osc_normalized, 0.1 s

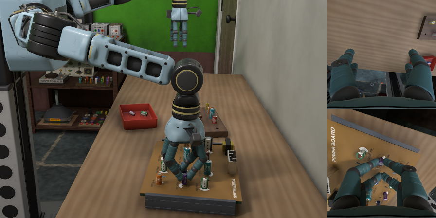R 467 -573 65, -2 -1 -100, -99 -14 2, 5, tips 18 -11 130, 19 10 130, -19 5 129, -19 -5 129. L 543 177 232, 0 0 -100, 0 -100 0, 112, tips 19 66 131, 19 -66 131, -19 -66 131, -19 66 131. Base. Camera 359 -1288 480, 8 93 -35, 100 -8 2

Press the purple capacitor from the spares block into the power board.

[0.000, 0.000, 0.000, 0.000, 0.000, 0.000, 1.00, 0.000, 0.000, 0.000, 0.000, -0.013, -0.007, 0.000, -0.008, -0.007, 0.000, 0.009, -0.007, 0.000, 0.000, 0.000, 0.000, 0.000, 0.000, -1.00, 0.000, 0.000, 0.000, 0.000, 0.000, 0.000, 0.000, 0.000, 0.000, 0.000, 0.000, 0.000, 0.000, 0.000, 0.000]
